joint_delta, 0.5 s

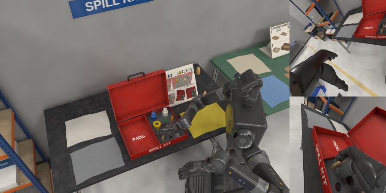R joints 44 13 -65 106 1 -94 76, 471 15 74, 18 8 -98, 97 -16 16, 10, tips 16 33 124, 24 58 125, 6 58 126, -10 43 56, -22 42 51. L joints 69 117 -41 135 102 -70 27, 268 397 337, 0 0 -100, -100 0 0, 96, tips 15 12 123, 21 -106 124, 4 -106 125, -13 -107 122, -28 -104 102. Torso joints 330. Base. Camera 341 983 1484, 17 -68 -71, -98 -19 -5

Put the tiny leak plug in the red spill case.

R488502494488488519506490t500508498i499498499m499494497r500499500l500500500 B500500500
